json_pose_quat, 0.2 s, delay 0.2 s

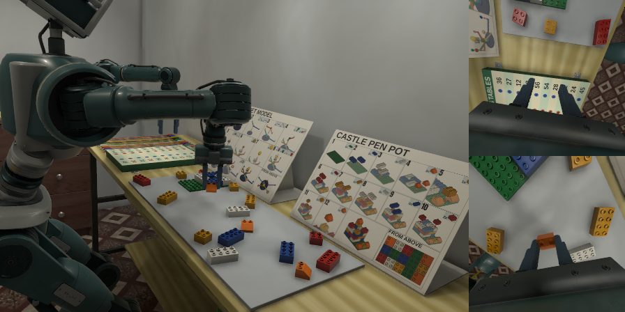R 419 -156 72, -1 0 -100, 89 -46 0, 30. L 433 216 164, 0 0 -100, -100 10 0, 48. Base. Camera -106 -1029 441, 55 80 -26, 83 -55 8
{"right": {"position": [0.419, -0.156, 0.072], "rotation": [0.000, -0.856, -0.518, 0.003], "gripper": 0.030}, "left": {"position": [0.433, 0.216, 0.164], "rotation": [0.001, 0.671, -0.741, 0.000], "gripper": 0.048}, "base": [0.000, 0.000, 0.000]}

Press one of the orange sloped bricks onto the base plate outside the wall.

{"right": {"position": [0.420, -0.053, 0.072], "rotation": [0.004, -0.972, -0.234, 0.002], "gripper": 0.000}, "left": {"position": [0.433, 0.216, 0.163]}}
